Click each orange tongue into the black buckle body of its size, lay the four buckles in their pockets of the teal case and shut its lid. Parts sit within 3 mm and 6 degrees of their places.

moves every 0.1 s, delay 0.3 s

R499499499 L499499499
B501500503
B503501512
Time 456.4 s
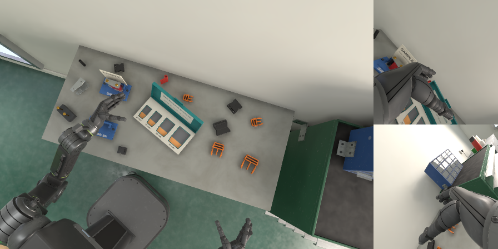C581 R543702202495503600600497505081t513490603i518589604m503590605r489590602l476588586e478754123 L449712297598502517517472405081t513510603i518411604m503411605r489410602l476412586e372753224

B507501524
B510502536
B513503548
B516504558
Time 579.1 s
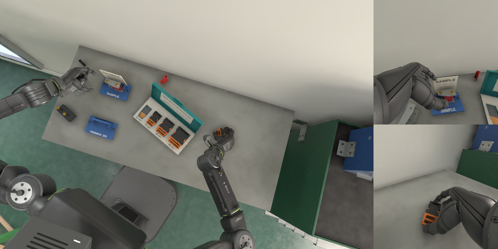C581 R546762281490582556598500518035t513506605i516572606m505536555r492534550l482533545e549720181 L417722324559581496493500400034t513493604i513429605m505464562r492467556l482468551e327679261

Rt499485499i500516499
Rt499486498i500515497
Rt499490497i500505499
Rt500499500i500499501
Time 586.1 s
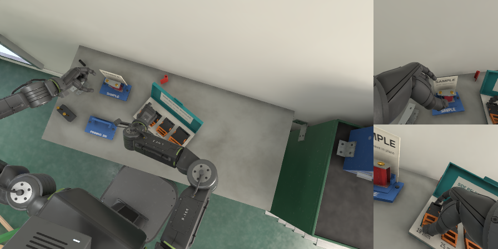C581 R462759303480594527561491578037t514505605i513573605m505537553r492536547l482535543e519697237 L417722323559581496493500400034t513493604i513429605m505464562r492467556l482468551e327679261

R501502500495500505500
R501502500496501503500
R500501501
Ri501483499
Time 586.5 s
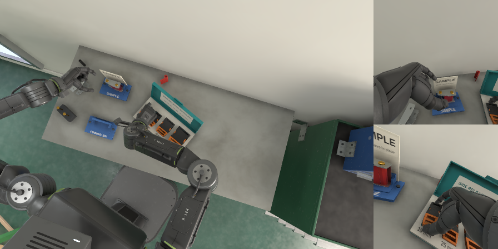C581 R461759303478595523562495579037t513506605i513573605m505537553r492536547l482535543e519697237 L417722324559581496493500400034t513493604i513429605m505464562r492467556l482468551e327679261

R499500501
R500500500503500502500t501516499e502500499
R501501498506500506500e509504494
R502501497508500508500
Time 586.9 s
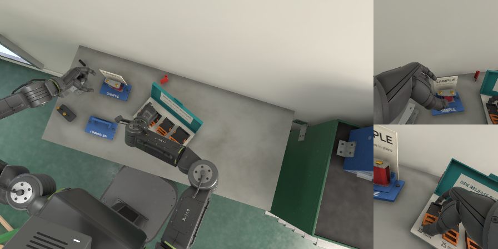C581 R461760304475595520562500578037t513506605i513573605m505537553r492536547l482535543e519697237 L417722323559581496493500400034t513493604i513429605m505464562r492467556l482468551e327679261

Ri501484499
hold
hold
hold
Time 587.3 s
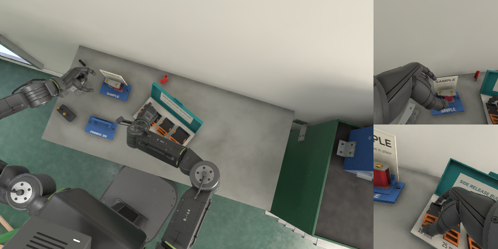C581 R461760304471593524562499578037t513505605i513572605m505537553r492536547l482535543e521698236 L417722324559581496493500400034t513493604i513429605m505464562r492467556l482468551e327679261

R500500499t500512499i501488499
R500499499t500504500i500496500
Rt500499500i500501500
Rt500499500i500501500
Rt500498500i500502500
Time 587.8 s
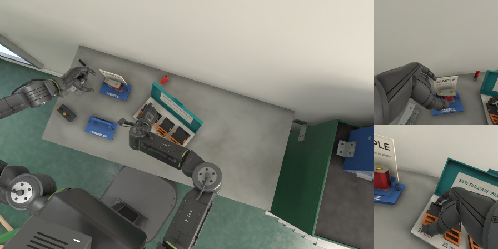C581 R462760304468591526562499578037t514505605i512573605m505537553r492536547l482535543e522699235 L417722324559581496493500400034t513493604i513429605m505464562r492467556l482468551e327679261

Rt500498500i500502500
Rt500494500i500505500m500500501r500499501l500499501
Rt499494500i500506500m500499505r500499504
Rt499496500m500500505r500499503l500498504
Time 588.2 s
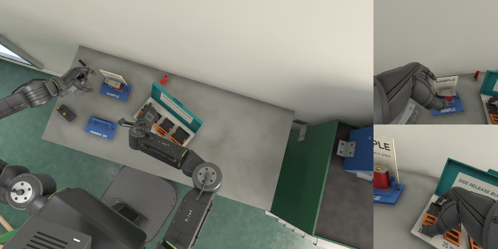C581 R462760304468591527562499578041t514503604i512575605m505537553r492536547l482535543e522699235 L417722324559581496493500400034t513493604i513429605m505464562r492467556l482468551e327680261

Rm500500505r500499506
R502493499501499499500t500507500i501493500m500500506r500499505l501499506
R506482499503497497500t500512500i500488500
R512465499505495495500t500512500i500488500e513476498
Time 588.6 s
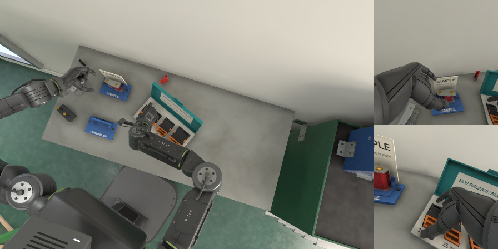C581 R462760304468591527562499578050t513497604i512581605m505537557r492535551l482533545e522699235 L417722324559581496493500400034t513493604i513429605m505464562r492467556l482468551e327679261

R519450499507492493500t500511500i500494500e520463495
R526441499509490490500t500503500i500495500
R534439500510489489500t500503500i500496500
R544447500512489488500t500498500i500499500
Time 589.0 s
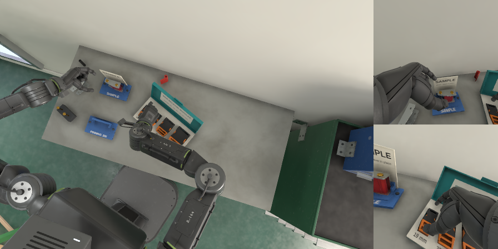C581 R464753304471591529559494580032t513508604i512569605m505537563r492534555l482533550e524696235 L417722324559581496493500400034t513493604i513429605m505464562r492467556l482468551e327679261

R555460501513488488500t500505500i500495500m500500499l500500499e540472465
R561478501514488488500t500501500i500499500m499500500l500500499e540486461
R563496501515487488500t500504500i500496500e536499459 Le500499501
R556508501514489490500t500501500i500501500l500500501
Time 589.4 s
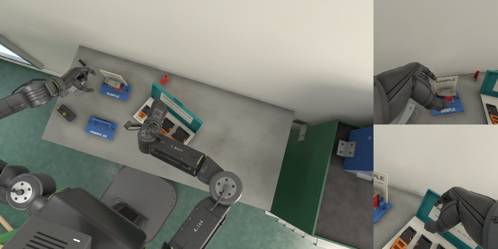C581 R476734305478590537547477585027t513511605i513566605m505537563r492534555l482533550e534683230 L417722324559581496493500400034t513493604i513429605m505464562r492467556l482468551e327679261

R543514500511491492500l500500501
R528512499508494495500t500499500
hold
R506503498
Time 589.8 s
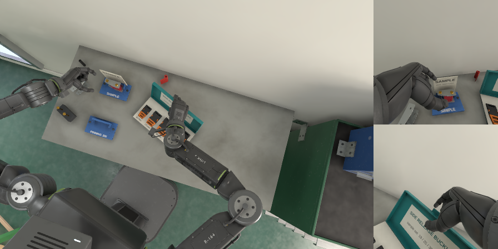C581 R495732306483586548532458585023t513514605i513564605m505537562r492534555l482533550e546680217 L418722323559581496493500400034t513493604i513429605m505464562r492467556l482468551e327679260

hold
hold
hold
R496501494
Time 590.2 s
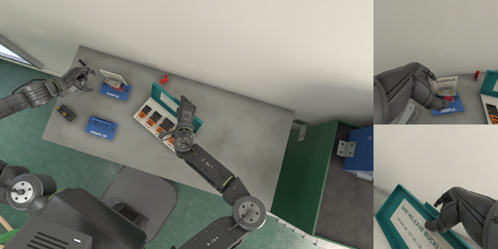C581 R500735306484584552527453584024t513514605i513564605m505537562r492534555l482533550e550684212 L417722324559581496493500400034t513493604i513429605m505464562r492467556l482468551e327679260

R491503488
R485500481
R481497476499500500500e501497499
R476494472e500495501
R471496469498500501500
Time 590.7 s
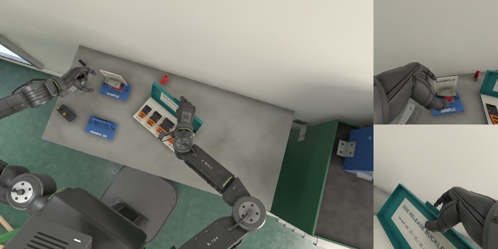C581 R499735305484584552527453584024t513514605i513565605m505537562r492534555l482533550e550685211 L417722324559581496493500400034t513493604i513429605m505464562r492467556l482468551e327679260

R467502473498500501500
R464510477498500501500
R467519479498500501500e487519515
R471527478498500501500e487522513
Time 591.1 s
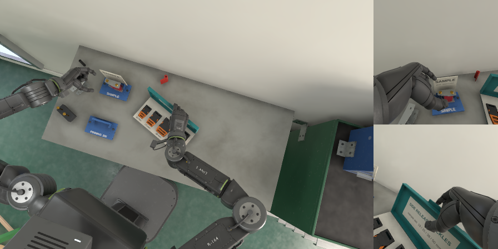C581 R494734298484584551527454584025t513514605i513565605m505537563r492534555l482533550e550685211 L417722324559581496493500400034t513493604i513429605m505464562r492467556l482468551e327679260

R476533477498500501500e489524509
R479541480497500501500m501500502r499500502
R483547484
R486544486497499501500
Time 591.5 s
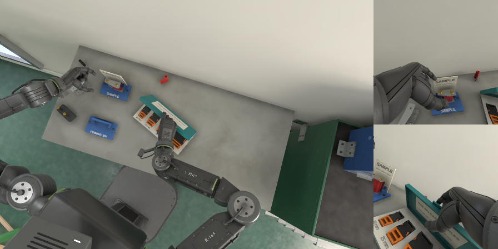C581 R482738289484585550528455585025t513514605i513565605m504536561r492534554l482533550e547689215 L417722323559581496493500400034t513493604i513429605m505464562r492467556l482468551e327679261

R489532483e492524499
R492522482e495516498
R496513484e498510497
R500508486t500501500e502505495
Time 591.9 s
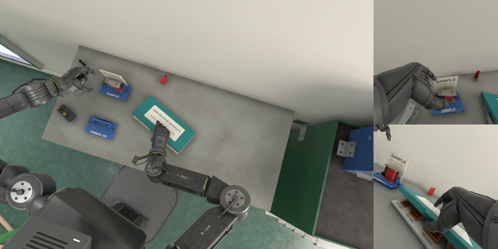C581 R475752283483587547528458586025t513513605i513565605m505536563r491534556l482533550e543700216 L417722324559581496493500400034t513493604i513429605m505464562r492467556l482468551e327679261

R503505487e504506491
R504503487500500501500e506507488
Re504507490
hold
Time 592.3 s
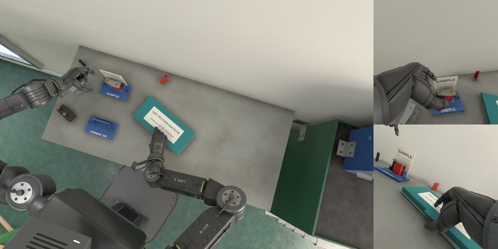C581 R473758278483587547528459587025t513513605i513565605m505536563r491534556l482533550e542705215 L417722323559581496494500400034t513493604i513429605m505464562r492467556l482468551e327679261

R501500497
hold
hold
hold
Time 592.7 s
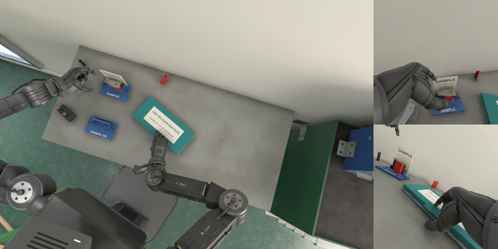C581 R474759275482587547528459587024t513513605i513565605m505536563r491534556l482533550e543706212 L417722324559581496493500400034t513493604i513429605m505464562r492467556l482468551e327679261

R509494495499503501500t500495500i500506500
R520489491498505503500t499490500i500513500
R535482486496509505500t500490500i500511500e523482474
R546477481495511507500i500505500e529476463
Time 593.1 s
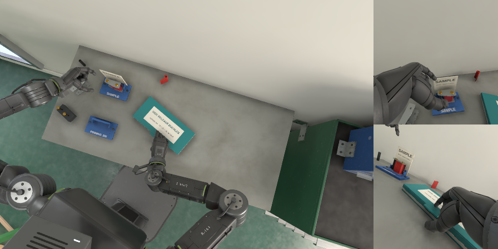C581 R474759275482587547528459587024t513513605i513565605m505536563r491534556l482533550e544707212 L417722324559581496493500400034t513493604i513429605m505464562r492467556l482468551e327679261

R553474478495513509500e530471455
R556473477495514510500e529470447
R557473476496515510500e525470443
R558473476496516510500e522471437
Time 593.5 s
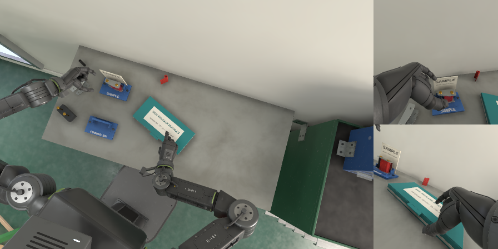C581 R485753270482588544539465585040t513503605i512576606m505536563r491534556l482533550e550702205 L417722324559581496493500400034t513493604i513429605m505464562r492467556l482468551e327679261

R558474475497516510500e516472435
R558474476497516511500e510473434
R558475475497516511500e504474434
R559475475498516511500
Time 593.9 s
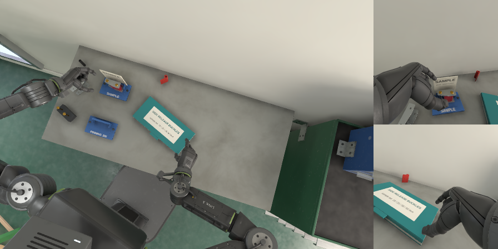C581 R504745263479588543556475579041t513503605i512576606m505536563r491534556l482533550e559692187 L417722324559581496493500400034t513493604i513429605m505464562r492467556l482468551e327679261

R559476475499516511500
R559477475500517511500
R559479475500517512500
R558480475500517511500
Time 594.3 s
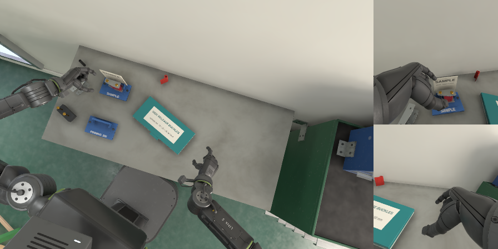C581 R523737255476586545572485568041t513503605i512576606m505536563r491534556l482533550e561684164 L418722323559581496493500400034t513493604i513429605m505464562r492467556l482468551e327679261

R550483478501515510500
R540487482501512508500
R525492489501508505500
R513496494
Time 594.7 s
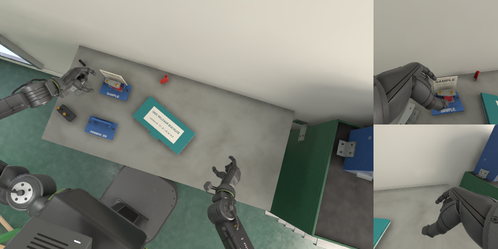C581 R542730247474583549585496553041t513503605i512576606m505536563r491534556l482533550e557681145 L418722323559581496493500400034t513493604i513429605m505464562r492467556l482468551e327679261

hold
hold
hold
hold
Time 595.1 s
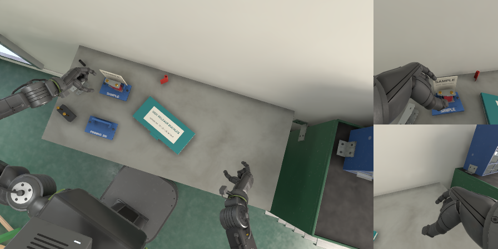C581 R551727244473581553589500545041t513503605i512576606m505536563r491534556l482533550e554681137 L418722323559581496493500400034t513493604i513429605m505464562r492467556l482468551e327679261

hold
hold
R499500500
hold
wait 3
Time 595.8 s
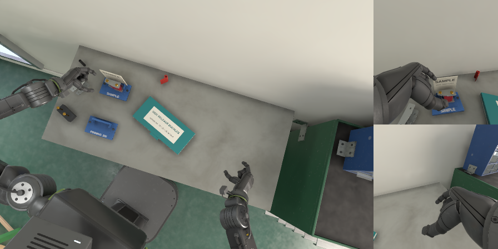C581 R551727244474581553589500545041t513503605i512576606m505536563r491534556l482533550e554681137 L418722323559581496493500400034t513493604i513429605m505464562r492467556l482468551e327679261

hold
hold
hold
hold
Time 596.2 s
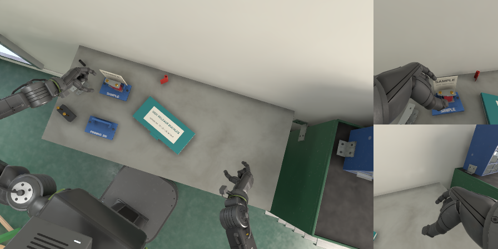C581 R551727244474581553589500545041t513503605i512576606m505536563r491534556l482533550e554681137 L418722323559581496493500400034t513493604i513429605m505464562r492467556l482468551e327679261

hold
hold
hold
hold
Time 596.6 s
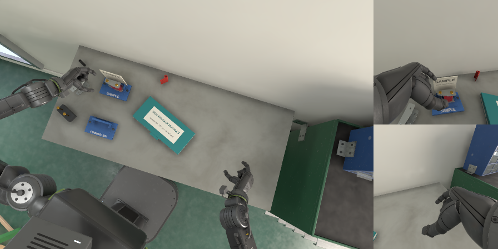C581 R551727244474581553589500545041t513503605i512576606m505536563r491534556l482533550e554681137 L418722323559581496493500400034t513493604i513429605m505464562r492467556l482468551e327679261

done
